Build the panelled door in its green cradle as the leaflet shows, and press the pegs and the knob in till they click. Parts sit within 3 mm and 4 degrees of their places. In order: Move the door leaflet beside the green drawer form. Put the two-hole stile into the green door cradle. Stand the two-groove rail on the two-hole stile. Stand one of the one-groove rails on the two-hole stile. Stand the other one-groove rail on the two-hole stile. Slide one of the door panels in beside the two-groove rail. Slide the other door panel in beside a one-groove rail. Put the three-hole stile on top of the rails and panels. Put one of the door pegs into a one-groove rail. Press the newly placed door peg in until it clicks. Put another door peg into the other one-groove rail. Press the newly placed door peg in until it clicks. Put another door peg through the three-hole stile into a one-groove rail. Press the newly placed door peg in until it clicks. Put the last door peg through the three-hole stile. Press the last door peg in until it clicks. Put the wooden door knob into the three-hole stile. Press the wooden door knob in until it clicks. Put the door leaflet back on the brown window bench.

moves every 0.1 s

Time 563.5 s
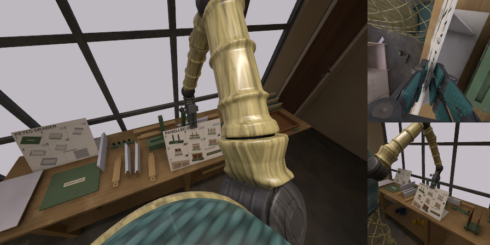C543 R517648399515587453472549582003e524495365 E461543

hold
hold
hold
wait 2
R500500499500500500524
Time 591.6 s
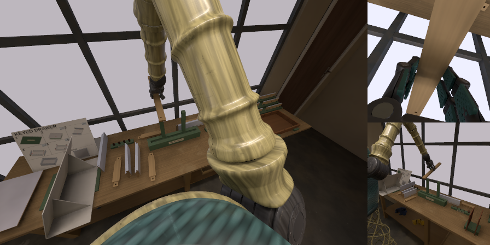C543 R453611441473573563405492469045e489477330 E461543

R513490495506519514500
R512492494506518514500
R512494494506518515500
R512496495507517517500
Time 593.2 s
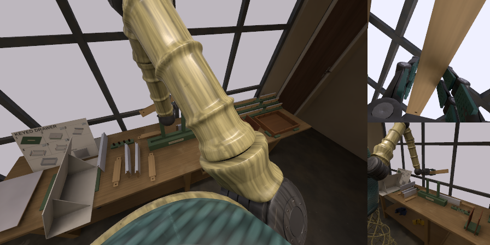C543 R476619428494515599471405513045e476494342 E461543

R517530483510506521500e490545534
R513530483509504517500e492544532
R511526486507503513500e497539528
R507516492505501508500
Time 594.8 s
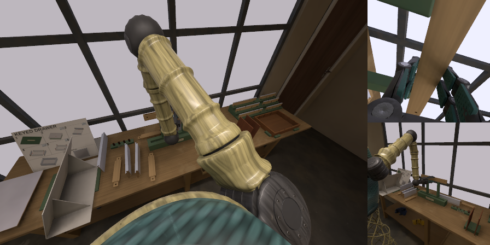C543 R483638421499500600500400500045e473519359 E461543

R500500500500500499517
hold
hold
R499500499500500500500
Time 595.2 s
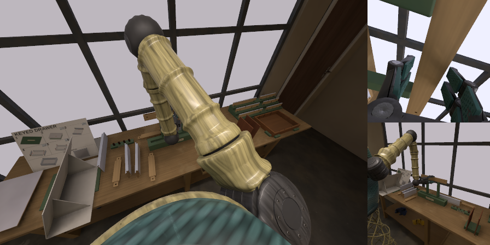C543 R484638421499500600500400500062e472519359 E461543

R499500497
R500499484
R505499472499500500500
R525499479496500499500e507494501
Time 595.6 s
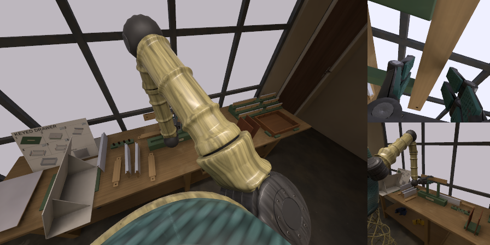C543 R484638414499501600500400501062e472518358 E461543

R548499494492500498500e521488507
R560498506488500497500e534478509
R560495511484500497497e543466503
R551491512479499496497e546451490
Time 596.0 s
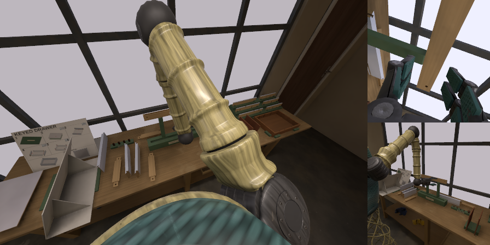C543 R507637415499517598496402517060e484509360 E461543

R540487509475499495500
R522484506473499494500
R506483505473498494497
R493483505474497495500e518452453
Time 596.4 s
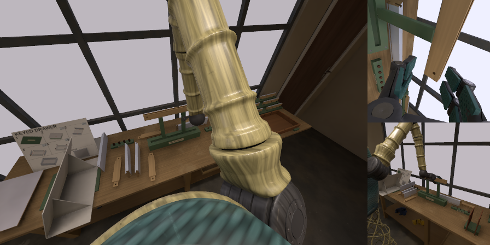C543 R518631419499553585487416552056e502484348 E461543

R484484504474497495500e510462457
R476485504474497495500e507471464
R471485503474496496500e505479472
R467487502473495497495
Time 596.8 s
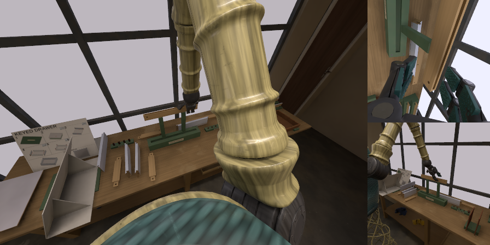C543 R509624421499580560478442578056e506471332 E461543

R461488503472495497500
R457491505472495497500
R454494506471494498500
R459500507474495499500
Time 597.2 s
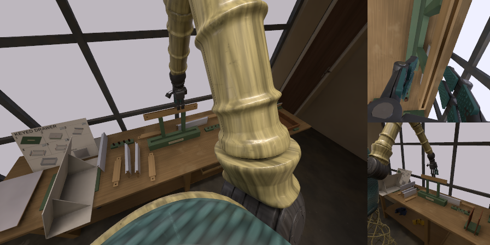C543 R492619422501598522469479593051e507472334 E461543

R469505509479496500500
R480507507485497501500
hold
R498502499
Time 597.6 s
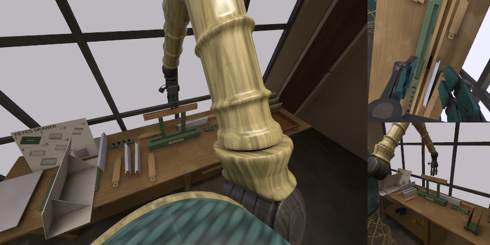C543 R482621425500600500465500594051e508479343 E461543

hold
hold
hold
hold
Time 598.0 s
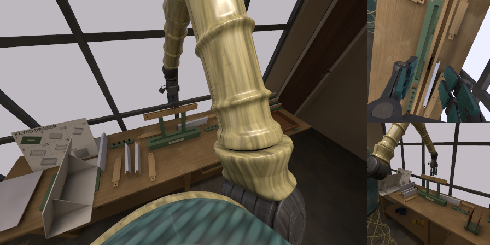C543 R482621425500600500465500594051e508479344 E461543

R500501501
hold
hold
hold
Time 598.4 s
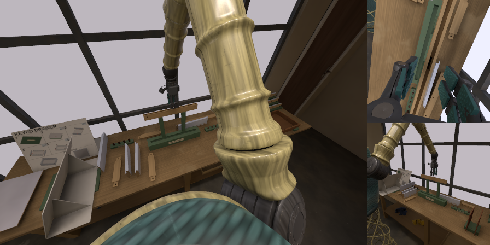C543 R482622425500600500465500594051e508479344 E461543

hold
R501516499500500500494
R501531498e498515517
R500529499
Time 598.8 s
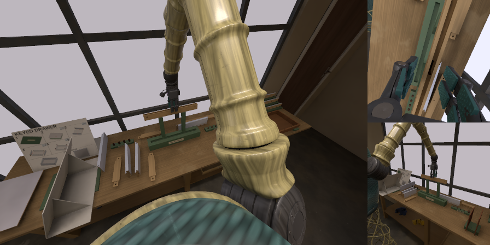C543 R483630425500600500465500594051e507482348 E461543

R499516501
R499505499
hold
hold
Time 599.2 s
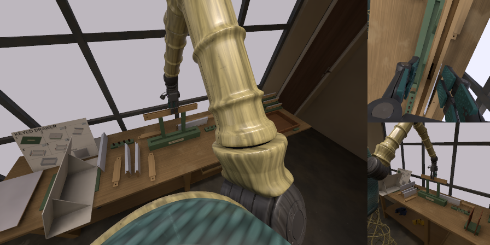C543 R483632425500600500465500594045e506485350 E461543

R500500500500499500460
R500501501500500500460
R500500500500500500467
hold
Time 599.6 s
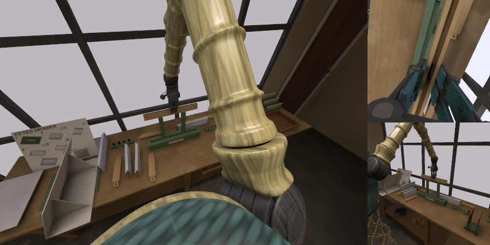C543 R483633425500600500464500593020e506485350 E461543

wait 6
R500498499
hold
hold
hold
R500494498
R501491495
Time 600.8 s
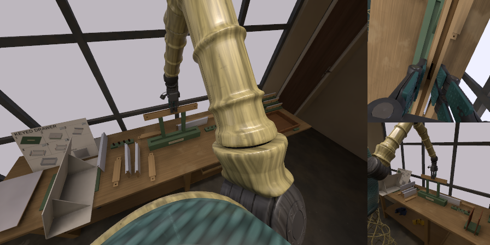C543 R483632425500600500464500593020e507484349 E461543

R504492487
R507498479
R507514479
R505531485
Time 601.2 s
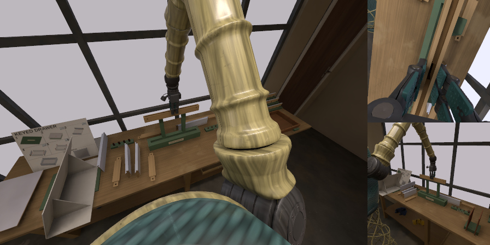C543 R485633418500600501464499593020e507481347 E461543

R502545494
R501552499
R500554501e492535531
R499553501500500500500e493537530
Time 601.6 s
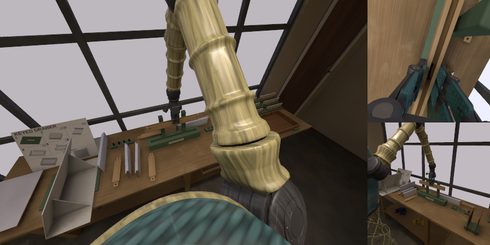C543 R486655416500600500464500593020e503494358 E461543

R499553501e493539529
R499552502
R499541502
R499530501
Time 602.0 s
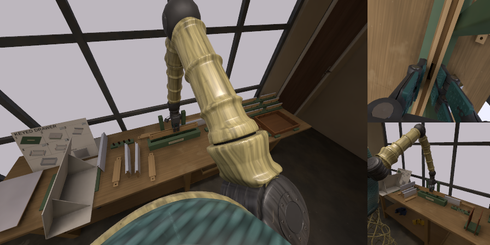C543 R485677417501600500464501593020e500510369 E461543

R499519500
R500512500
R500506500
hold
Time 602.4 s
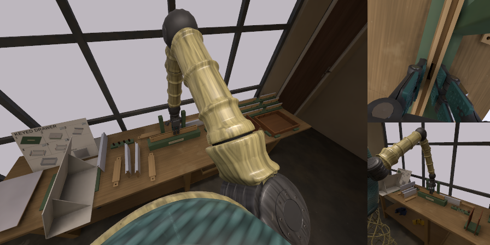C543 R485683418500600500464500593020e499516372 E461543

hold
hold
hold
hold
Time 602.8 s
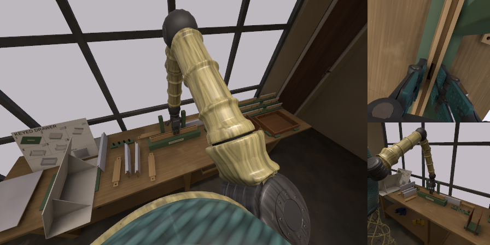C543 R485683418500600500464500593020e499516372 E461543

R498503503
R498506505501500501500
R498504504
R499501501
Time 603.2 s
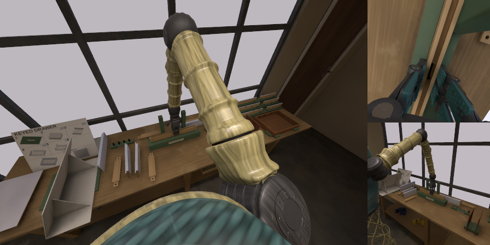C543 R484685420500600501465499593020e499518373 E461543

R500502499
R500506499
R499510500
R499511500
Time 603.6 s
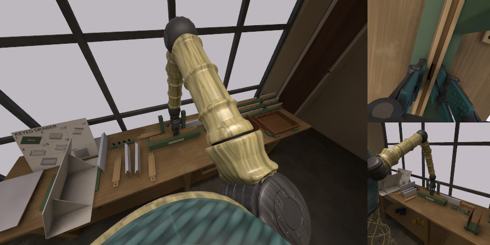C543 R485689420499600501464499593020e499520375 E461543

R500508499
hold
hold
R500501499
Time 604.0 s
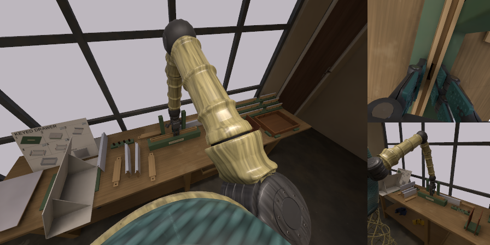C543 R485690420500600501464499593020e498522375 E461543

R500501499500500500514
hold
hold
hold
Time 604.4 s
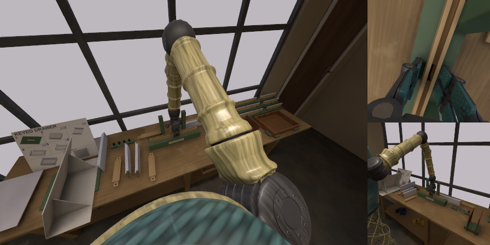C543 R485690420500600501464499593034e498522375 E461543

R500496500
R499483500
R499469498
R501455489
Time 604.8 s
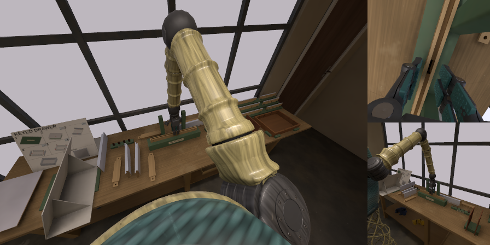C543 R484681419500600501464499593034e498516372 E461543

R503446481e511452473
R502441478e511450468
R498442479
R493442483
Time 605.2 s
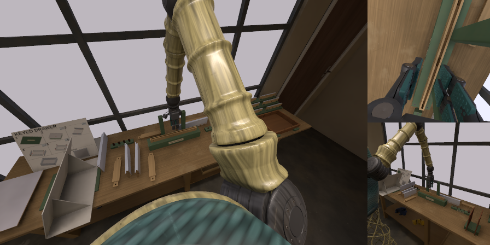C543 R484656410499600502464498593034e502495359 E461543

R488442486499500500504
R482442490498500501500
R475446495498500503507
R466452503497500507500e521480485
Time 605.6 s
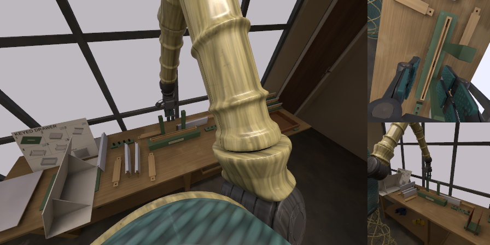C543 R476632407496600500464498593043e504479343 E461543

R458460511495500511505
R452473519493500514500
R447488525493501516504
R447507529494501517500
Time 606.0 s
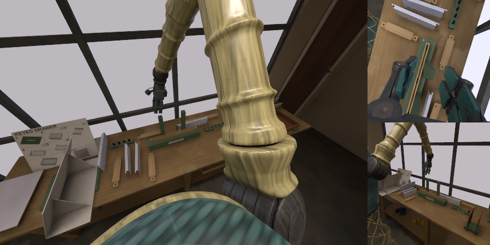C543 R454622415476597491465500594053e515480348 E461543

R451521530494500517504
R459535529494500516500
R467545527495501514503
R475552523496501512500
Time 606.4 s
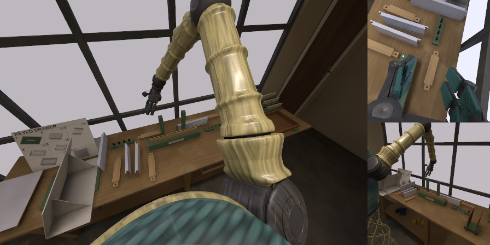C543 R438638426457589483465501594060e521501369 E461543

R481555519497501511500
R488558515498501509500e513562536
R493561513499501507500e511561531
R498562510499501505500e506558525
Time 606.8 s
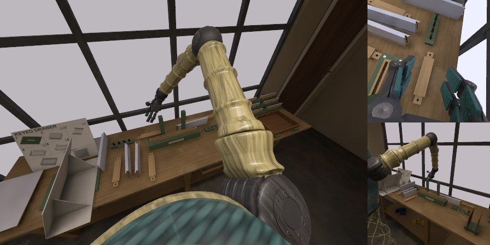C543 R433663433447583480465501594060e524527384 E461543

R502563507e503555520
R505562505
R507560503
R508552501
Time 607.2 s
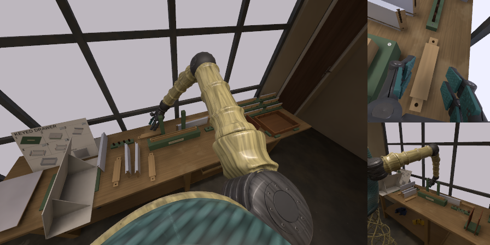C543 R435689435446582479465501594060e523549391 E461543

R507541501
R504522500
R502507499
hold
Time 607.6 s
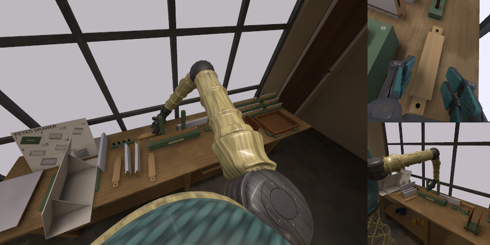C543 R436697435446582480466500594060e523558393 E461543

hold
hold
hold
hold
